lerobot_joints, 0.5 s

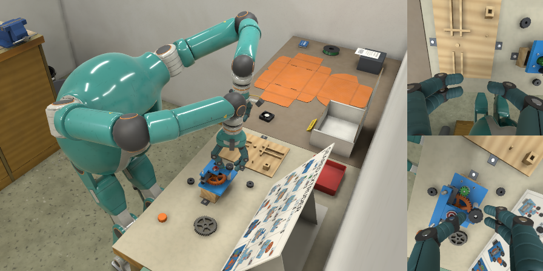R joints 130 35 -88 82 111 -84 36, 500 35 972, 0 0 -100, 81 59 0, 30, tips 0 -24 146, 12 23 146, -12 23 147. L joints 128 83 -89 122 -70 85 -19, 415 217 985, 0 0 -100, 11 -99 0, 36, tips 0 27 129, 12 -25 131, -12 -26 130. Torso joints 410. Base. Camera 937 -683 1783, -46 62 -64, 80 61 1
{"right_j1.pos": 129.7, "right_j2.pos": 35.0, "right_j3.pos": -87.9, "right_j4.pos": 81.6, "right_j5.pos": 110.8, "right_j6.pos": -84.4, "right_j7.pos": 36.0, "right_grip.pos": 24, "right_thumb_x.pos": 0.0, "right_thumb_y.pos": -24.0, "right_thumb_z.pos": 145.5, "right_index_x.pos": 11.5, "right_index_y.pos": 22.7, "right_index_z.pos": 146.4, "right_middle_x.pos": -11.5, "right_middle_y.pos": 23.2, "right_middle_z.pos": 146.6, "left_j1.pos": 128.0, "left_j2.pos": 83.2, "left_j3.pos": -89.2, "left_j4.pos": 122.5, "left_j5.pos": -69.6, "left_j6.pos": 84.8, "left_j7.pos": -19.1, "left_grip.pos": 28, "left_thumb_x.pos": 0.0, "left_thumb_y.pos": 27.1, "left_thumb_z.pos": 129.4, "left_index_x.pos": 11.5, "left_index_y.pos": -25.5, "left_index_z.pos": 130.5, "left_middle_x.pos": -11.5, "left_middle_y.pos": -25.8, "left_middle_z.pos": 130.4, "t1.pos": 410.4, "forward.pos": 0.0, "left.pos": 0.0, "turn_left.pos": 0.0}

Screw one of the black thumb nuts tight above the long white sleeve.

{"right_j1.pos": 125.6, "right_j2.pos": 34.5, "right_j3.pos": -81.7, "right_j4.pos": 81.0, "right_j5.pos": 106.2, "right_j6.pos": -88.9, "right_j7.pos": -25.3, "right_grip.pos": 24, "right_thumb_x.pos": 0.0, "right_thumb_y.pos": -24.1, "right_thumb_z.pos": 145.5, "right_index_x.pos": 11.5, "right_index_y.pos": 23.0, "right_index_z.pos": 146.4, "right_middle_x.pos": -11.5, "right_middle_y.pos": 23.7, "right_middle_z.pos": 146.5, "left_j1.pos": 128.0, "left_j2.pos": 83.2, "left_j3.pos": -89.2, "left_j4.pos": 122.5, "left_j5.pos": -69.6, "left_j6.pos": 84.9, "left_j7.pos": -19.1, "left_grip.pos": 29, "left_thumb_x.pos": 0.0, "left_thumb_y.pos": 27.0, "left_thumb_z.pos": 129.5, "left_index_x.pos": 11.5, "left_index_y.pos": -24.8, "left_index_z.pos": 130.3, "left_middle_x.pos": -11.5, "left_middle_y.pos": -25.9, "left_middle_z.pos": 130.3, "t1.pos": 410.5, "forward.pos": -0.1, "left.pos": 0.1, "turn_left.pos": 0.0}
